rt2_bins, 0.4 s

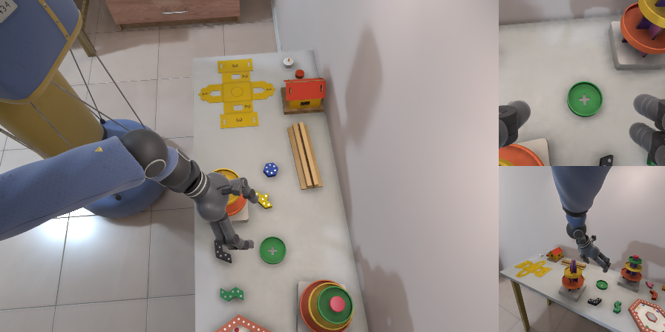R 854 -374 193, 59 -4 -81, 4 -100 8, 98, tips 0 -61 177, 15 59 178, -15 59 178. Base. Camera 930 -604 1038, -11 40 -91, 97 24 -2

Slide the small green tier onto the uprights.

0 160 119 67 127 130 114 90 128 128 128 128 128 128 128 128 128 128 128 128
